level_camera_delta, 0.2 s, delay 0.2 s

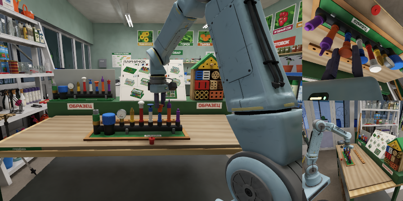R 28 138 646, 1 100 0, -70 0 -72, 27. Base. Camera 288, 0 18 98, 100 0 0

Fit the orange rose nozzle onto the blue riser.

R500511501499500500491 B500500500
